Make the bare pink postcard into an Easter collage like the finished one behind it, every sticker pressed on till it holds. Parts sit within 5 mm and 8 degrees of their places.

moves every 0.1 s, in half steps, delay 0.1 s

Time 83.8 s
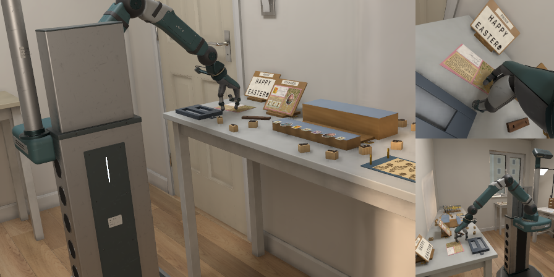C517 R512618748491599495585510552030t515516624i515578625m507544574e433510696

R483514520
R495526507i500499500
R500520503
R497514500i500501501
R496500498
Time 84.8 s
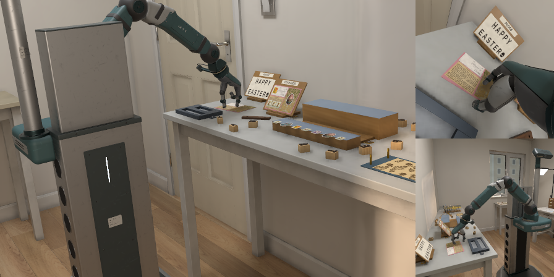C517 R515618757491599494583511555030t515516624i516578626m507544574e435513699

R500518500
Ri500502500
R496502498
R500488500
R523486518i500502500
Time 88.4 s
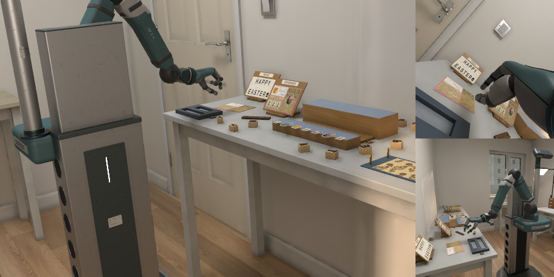C517 R501599748549581533567441544006t515532624i516561625m507544574e420498690

B491500500
B484500500
B477500500
B470500500
B464500500
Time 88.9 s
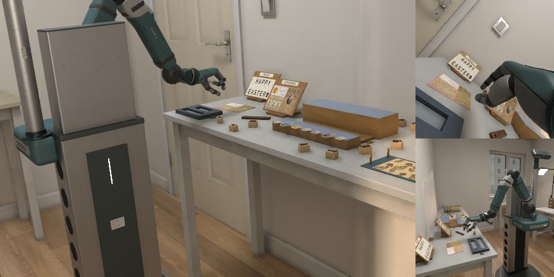C517 R505599743549581533567441544006t515532624i516561625m507544574e424498684

B458500500
B452500500
B447500500
B442500500
B439500500
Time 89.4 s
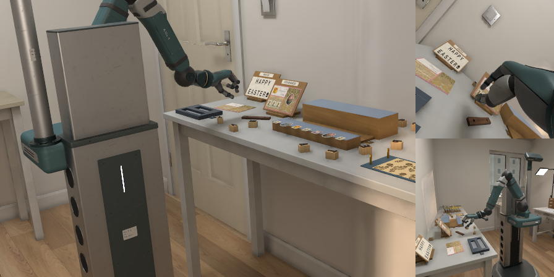C517 R518600723549581533567441544006t515532624i516561625m507544574e437498664

B435500500
B433500500
B431500500
B429500500
B429500500
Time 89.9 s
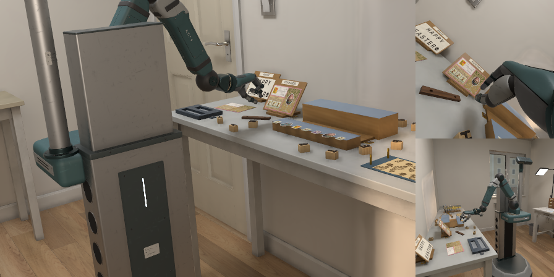C517 R538599692549581533567441544006t515532624i516561625m507544574e457498634

B429500500
B430500500
B432500500
B435500500
B437500500
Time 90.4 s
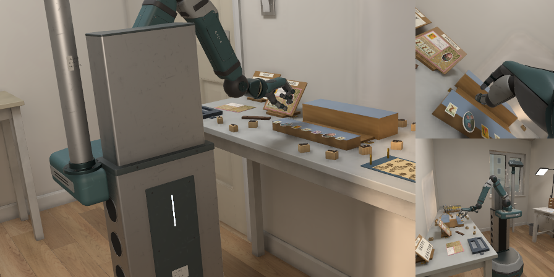C517 R560599660549581533567441544006t515532624i516561625m507544574e478498602

B441500500
B445500500
B451500500
B456500500
B462500500
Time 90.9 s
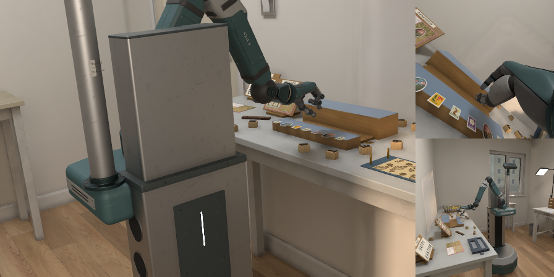C517 R577599634549581533567441544006t515532624i516561625m507544574e496498576

B468500500
B475500500
B481500500
B488500500
hold
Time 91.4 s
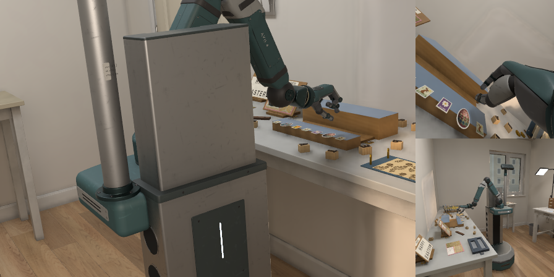C517 R587599620549581533567441544006t515532624i516561625m507544574e505498562

hold
hold
hold
hold
hold
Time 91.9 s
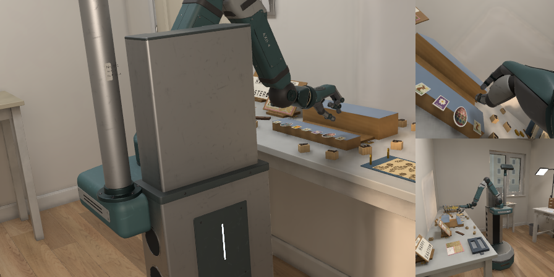C517 R587599619549581533567441544006t515532624i516561625m507544574e506498561

hold
hold
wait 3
R485510492502500496500
R467522483505500493500
R452536477507498489500
